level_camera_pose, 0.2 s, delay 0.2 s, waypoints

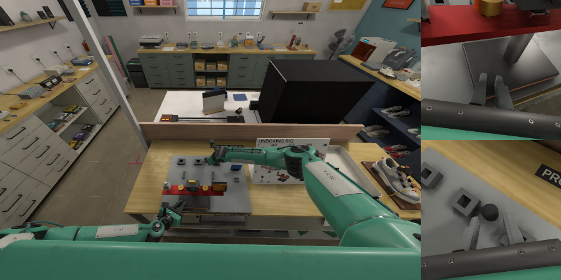R -11 789 553, -40 81 42, 73 1 69, 40. L -157 808 268, 37 55 75, 89 1 -45, 14. Base. Head 1 47. Camera 850, 0 73 68, 100 0 0
R497697388460581542573501569040 L461702317537555575589501455014 B500500500 E500500

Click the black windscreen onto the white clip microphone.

R494704392461582542574500568040 L461704317536556574589501455014
